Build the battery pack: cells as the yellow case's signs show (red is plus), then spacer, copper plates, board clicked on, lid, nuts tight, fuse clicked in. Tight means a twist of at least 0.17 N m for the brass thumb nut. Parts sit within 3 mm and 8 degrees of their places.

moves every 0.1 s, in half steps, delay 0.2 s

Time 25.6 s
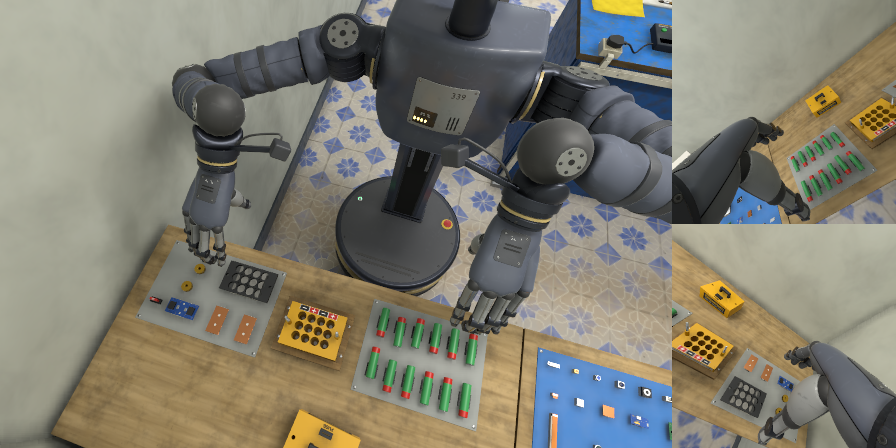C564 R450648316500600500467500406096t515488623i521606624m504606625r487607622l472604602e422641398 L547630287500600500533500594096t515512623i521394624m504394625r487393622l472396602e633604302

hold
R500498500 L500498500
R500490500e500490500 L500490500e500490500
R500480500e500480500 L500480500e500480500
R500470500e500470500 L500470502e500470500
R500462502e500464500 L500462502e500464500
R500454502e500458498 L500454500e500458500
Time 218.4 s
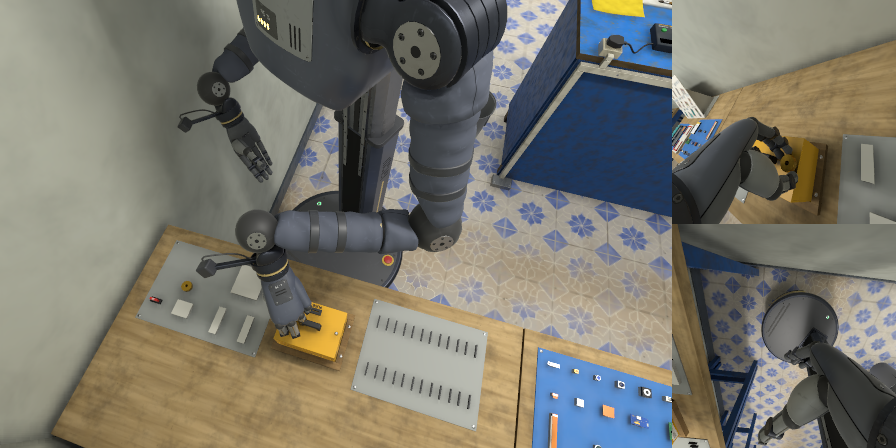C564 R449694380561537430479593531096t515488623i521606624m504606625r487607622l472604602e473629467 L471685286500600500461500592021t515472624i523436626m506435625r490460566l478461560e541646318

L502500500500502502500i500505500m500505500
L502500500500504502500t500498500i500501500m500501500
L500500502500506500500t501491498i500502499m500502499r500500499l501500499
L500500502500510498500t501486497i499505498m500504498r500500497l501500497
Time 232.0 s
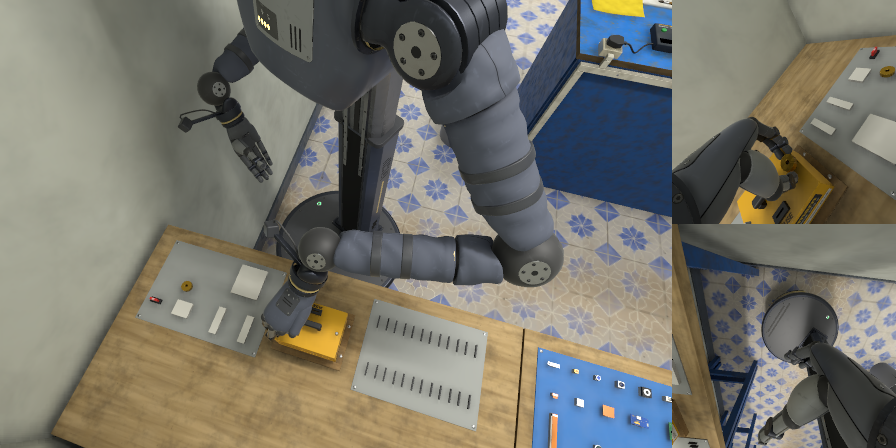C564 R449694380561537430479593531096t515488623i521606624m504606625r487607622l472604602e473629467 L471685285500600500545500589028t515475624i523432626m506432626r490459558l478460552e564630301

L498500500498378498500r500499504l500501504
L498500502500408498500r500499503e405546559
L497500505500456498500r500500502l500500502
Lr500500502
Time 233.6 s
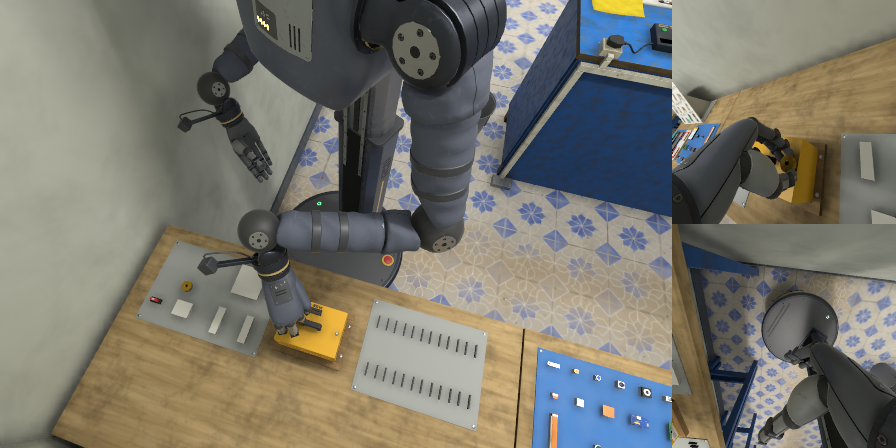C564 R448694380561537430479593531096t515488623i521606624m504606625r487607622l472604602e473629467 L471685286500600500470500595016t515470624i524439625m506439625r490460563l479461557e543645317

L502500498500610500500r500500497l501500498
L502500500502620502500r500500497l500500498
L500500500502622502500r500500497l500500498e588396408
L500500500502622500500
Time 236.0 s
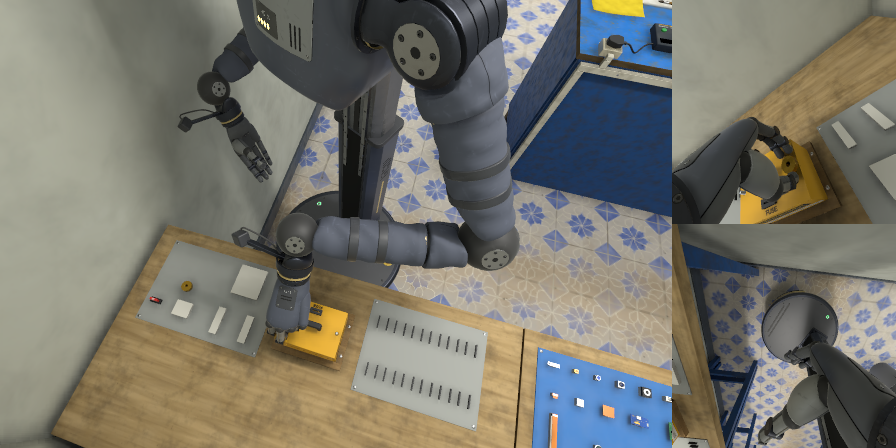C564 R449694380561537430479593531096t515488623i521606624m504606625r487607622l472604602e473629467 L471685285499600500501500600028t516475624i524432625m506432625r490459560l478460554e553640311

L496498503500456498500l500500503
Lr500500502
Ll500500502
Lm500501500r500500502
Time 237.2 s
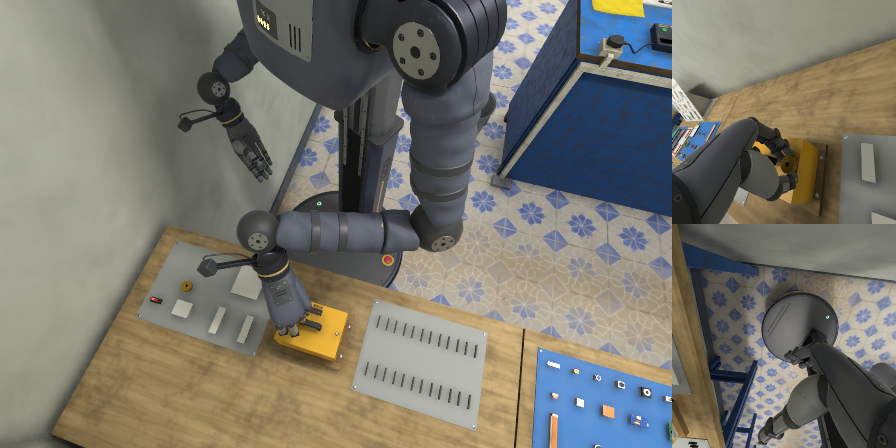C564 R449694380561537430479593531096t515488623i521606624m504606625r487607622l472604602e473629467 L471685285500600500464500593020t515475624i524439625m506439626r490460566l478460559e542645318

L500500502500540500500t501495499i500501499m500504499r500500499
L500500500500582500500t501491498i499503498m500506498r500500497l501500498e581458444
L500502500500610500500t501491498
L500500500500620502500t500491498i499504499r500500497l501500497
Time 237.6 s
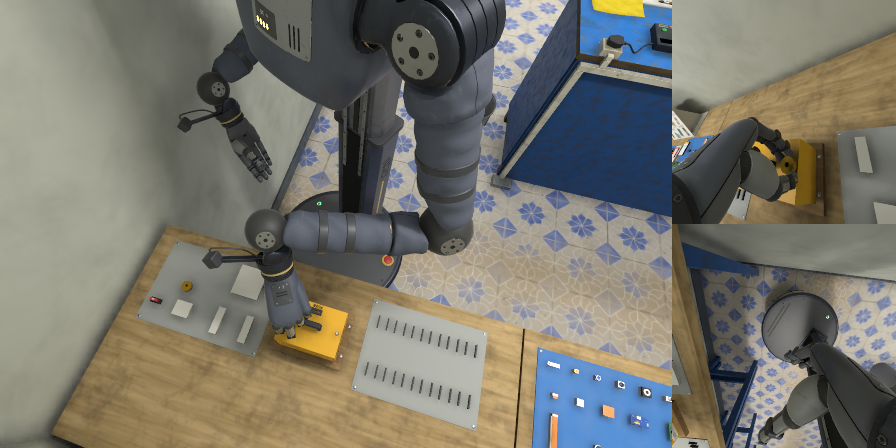C564 R448694380562537430479593531096t515488623i521606624m504606625r487607622l472604602e473629467 L471685285501600500494500600017t516473624i524440625m506440625r490460565l479460559e551641312

L500500502502622502500t499490498i499505499m499504498r500500497e586396408
L500500502502622500500t499489497i499506498m499505497l500500498
L502500502502614500500t498488497i499507497m500506497r500500497l500500498
L502500502502604502500l500500498
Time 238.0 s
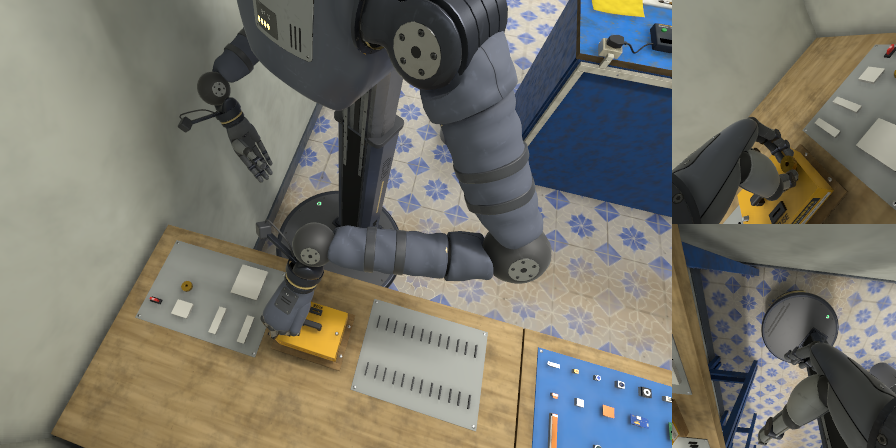C564 R449694380561537430479593531096t515488623i521606624m504606625r487607622l472604602e473629467 L471686286501600500573499568016t517471624i524440625m506440625r491460562l479460556e568622293

L504500499502590502500i499507498r500500497l500499498
L504498497500554502500t499489497m499507497l500499498
hold
Lt499490497r499499498l500499498
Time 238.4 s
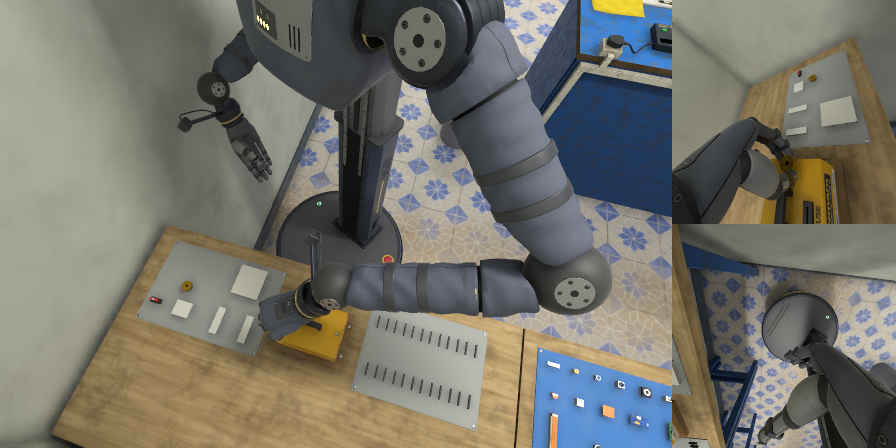C564 R448694380561537430479593531096t515488623i521606624m504606625r487607622l472604602e473629467 L471685286500600500599500512016t516470624i524439625m506440625r491460558l479459553e569607281

L502500498500500500500
hold
Lm500508497r500498499
Lt499493498i499506498m500506498r500499500
L502500498500492500500t500498499i500502499m500502499
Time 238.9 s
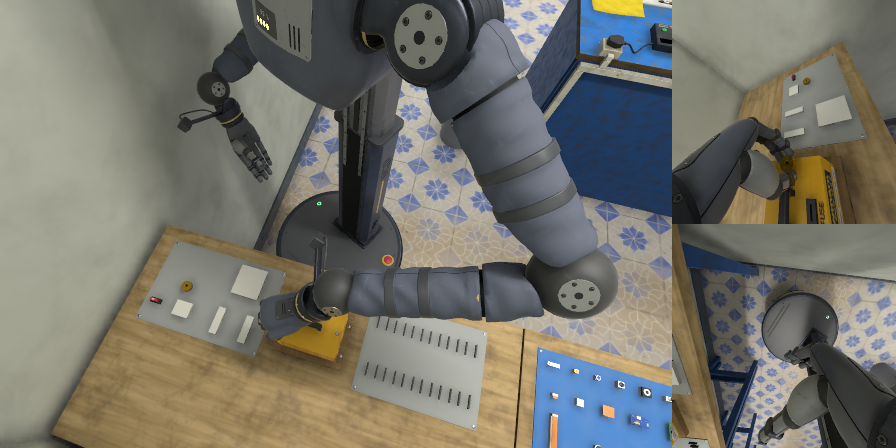C564 R449694380561537430479593531096t515488623i521606624m504606625r487607622l472604602e473629467 L471685286500600500599500512016t516470624i524439625m506440625r490458556l478459551e569606281

L502500500500480500500t500501500i500499500m500499500r500501500
L502500500500448498500t500502500i500498500m500498500r500501500
L500500500500416498500t500503500i500497500m500497500e502566553
L500500498500394500500t500504500i500497500m500497499
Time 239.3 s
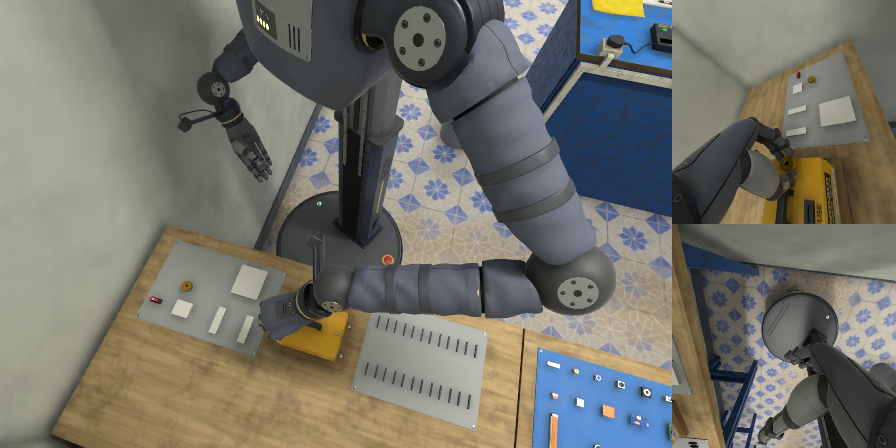C564 R449694380561537430479593531096t515488623i521606624m504606625r487607622l472604602e473629467 L471685286500600500596500529020t515472624i525437625m506437626r490459556l478459551e570610285

L499500496498384500500t500501500i500497500
L500500498498378500500i499496500m500496500r500501502l500501501e438610591
L498500500498376500500r500501504l501503503
L498500500500376498500t500500501l500502505e393592590
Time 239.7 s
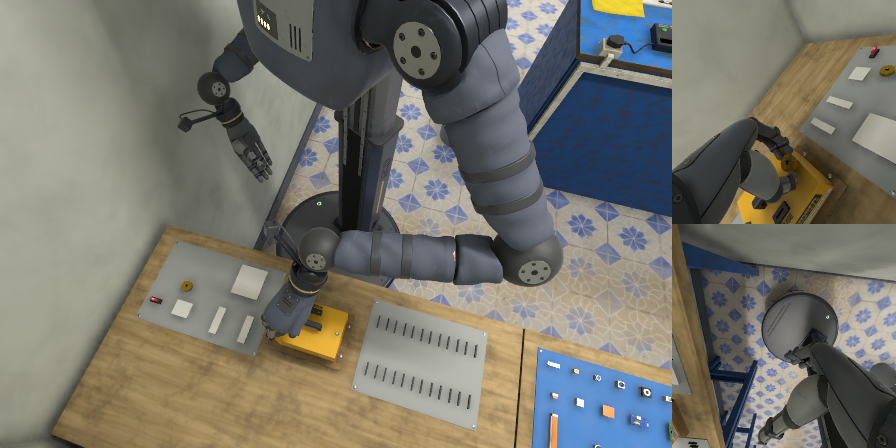C564 R449694380561537430479593531096t515488623i521606624m504606625r487607622l472604602e473629467 L472686285500600501545500589026t515474624i524433625m506434625r490459557l478459551e564630301

L498500500500376498500r500500506l500501504
L498498502500406498500
L499500504500454498500l501500502
Lr500500502
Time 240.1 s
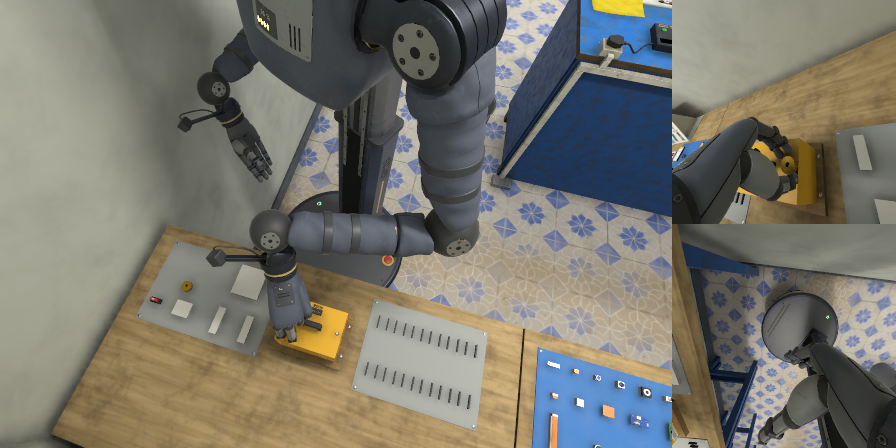C564 R448694380561537430479593531096t515488623i521606624m504606625r487607622l472604602e473629467 L471685286499600500466499594028t515475624i524431625m506432625r490460563l478461556e543645318

Lt500501500r500500502l501500502
Lt500499500i500501500m501501500l500500502
Lt500495500i500505500m501505500l500500502
L498500500500502500500
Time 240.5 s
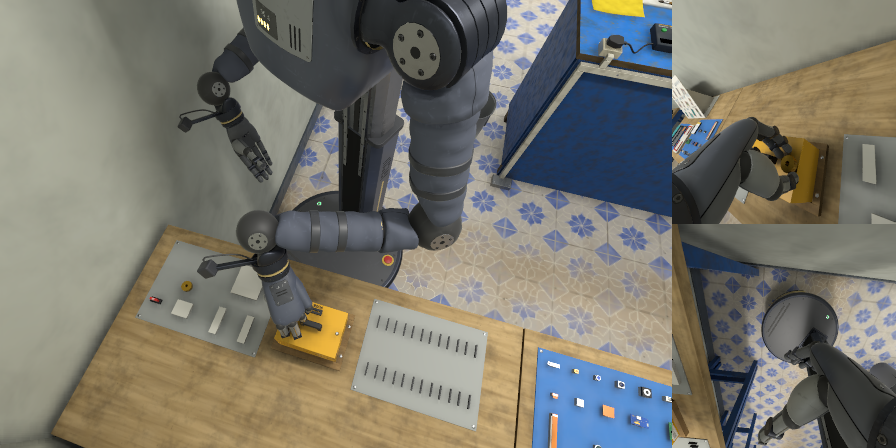C564 R449694380561537430479593531096t515488623i521606624m504606625r487607622l472604602e473629467 L472685286500600500461500592028t515475625i524432625m506432625r490460566l479461559e541646319

L500500498500504500500t500499500i500505500m500505500
Lt500501500i500505500m500505500
L502500498500504500500i500505500m500505500
L500500500i500506500m500503500
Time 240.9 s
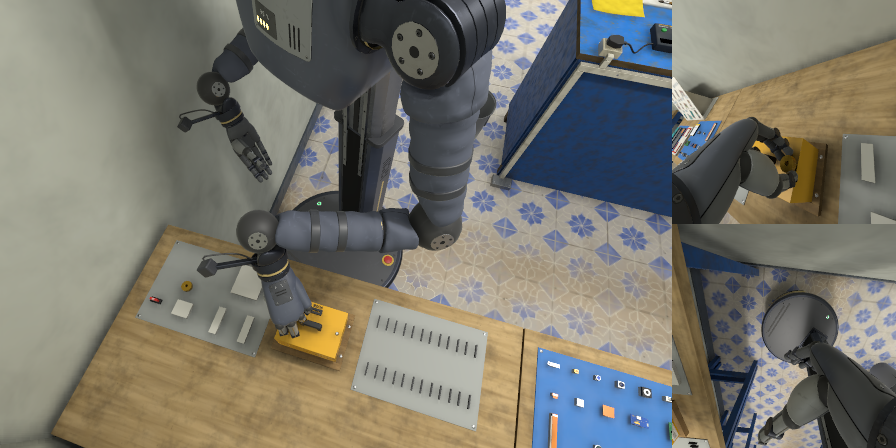C564 R449694380561537430479593531096t515488623i521606624m504606625r487607622l472604602e473629467 L471685285500600500463500593020t515474625i524439626m507439626r490460566l479461560e542646318

L498500502500506500500t501492498i500501499m499501499
L498500502500510500500t501486497i499503498m499503498r500500498l500499498
L500500500500540500500t501483495i498506497m499506497r500500497l501500497e539480470
L500500498500582500500t501485496m500507497r500500497l501500497
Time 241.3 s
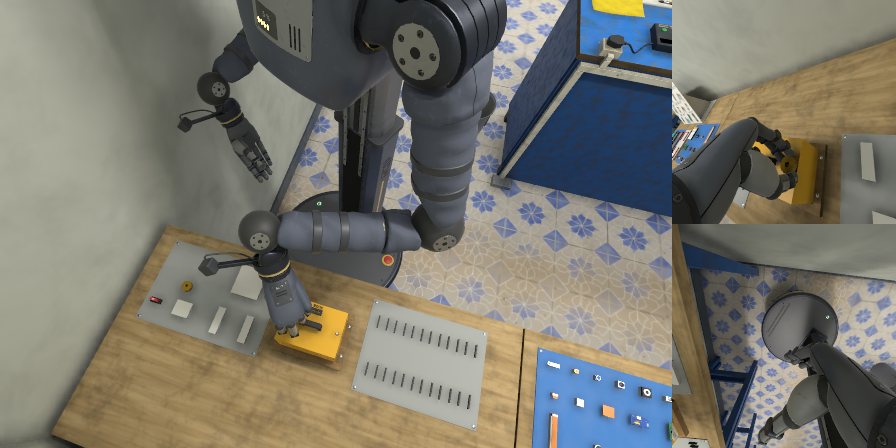C564 R449694380561537430479593531096t515488623i521606624m504606625r487607622l472604602e473629467 L471686286500600500470500595017t515471624i524439625m506439625r490460565l479461558e543645318

L502500498500610500500i499507498m500508497r500500497l501500497e603432419
L502500498500620500500m500507497r500500497
L502500500502622500500r500500497l500500498
L500500500502622502500t498486496r500500497l500500498e566386408
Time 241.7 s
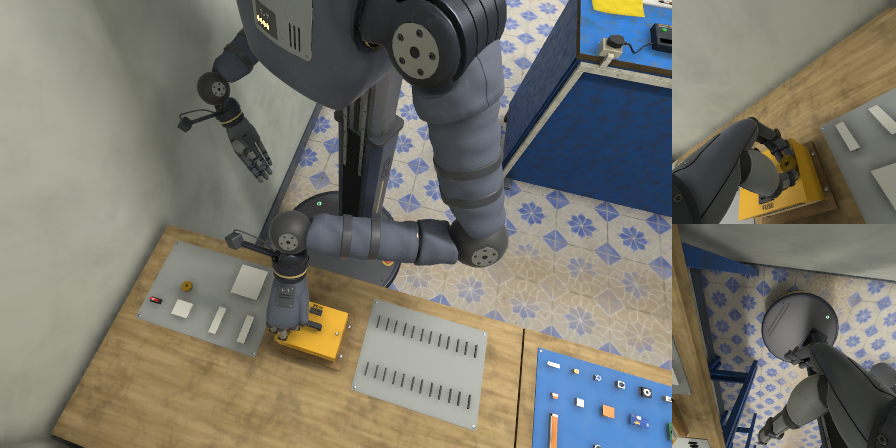C564 R449694380561537430479593531096t515488623i521606624m504606625r487607622l472604602e473629467 L471686285501600500536500593016t517471624i524440625m506440625r490460561l479461555e561633303

L500500502502616502500
L502500502502604502500i498508498r500499498l500499498
L502500500502590502500
L502498498500556502500
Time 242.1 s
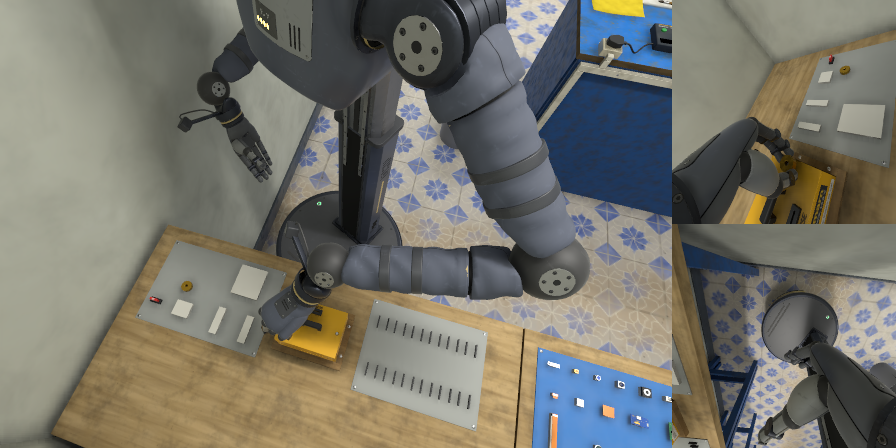C564 R449694380561537430479593531096t515488623i521606624m504606625r487607622l472604602e473629467 L471686286501600500593499536016t516470624i524439625m506439625r491460559l479460553e570612286

Li499508497r499499499l500499499
hold
hold
L502500500500492500500t499493499i499504499m500504499
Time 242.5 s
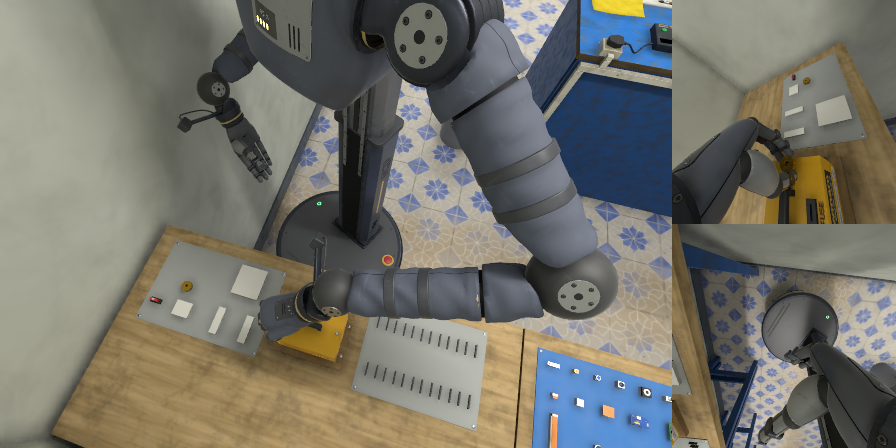C564 R449694380561537430479593531096t515488623i521606624m504606625r487607622l472604602e473629467 L471686286500600500599500512016t516470624i524439625m506439625r490459557l478459552e569606281

L502500500500480500500t500501500i499500500m500501500
L502500500500450500500t500501500i500499500m500499500r501500500
L502500500500418500500t500503500i500498500m500498500
L502500500500396500500t500503500i500497500m500497500e487588570
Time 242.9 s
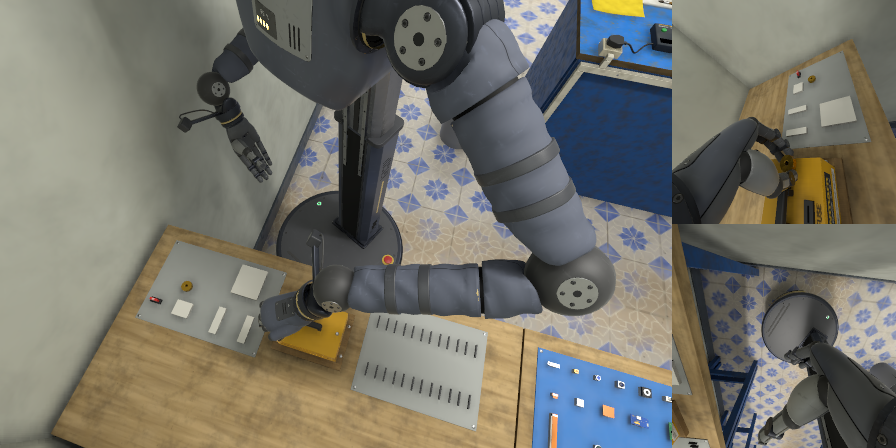C564 R449694380561537430479593531096t515488623i521606624m504606625r487607622l472604602e473629467 L471686286500600500593500537020t515472625i524437626m506437626r490459557l478459551e570610284

L500500498500384498500t500504500i499493500m500495500r500501502l500501502
L498500498498378498500t500502499m500495499l501503503
L498500500498376498500t500501500i500497500r499501506l500502505e414604594
L498500502498378498500l500500504
